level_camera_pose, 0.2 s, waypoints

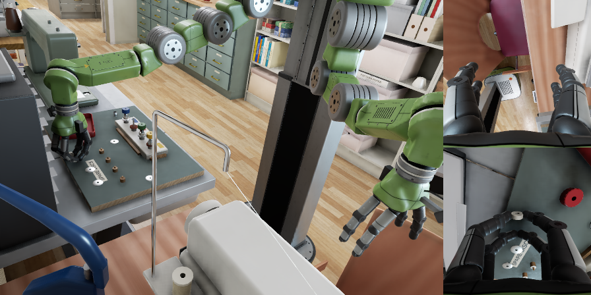R -384 590 833, 0 100 0, 52 0 85, 14, tips 19 -14 146, 18 16 146, -18 7 142, -18 -6 143. L 366 444 458, 0 100 0, -93 0 -38, 126, tips 18 74 147, 18 -74 147, -18 -74 147, -18 74 147. Base. Camera 625, 6 52 85, 99 -12 0
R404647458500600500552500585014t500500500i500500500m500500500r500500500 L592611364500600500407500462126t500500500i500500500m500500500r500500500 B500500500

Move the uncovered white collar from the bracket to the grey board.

R404647458500600500552500585000t500512495i500482493m500492497r500507497 L592611365500600501407500463126
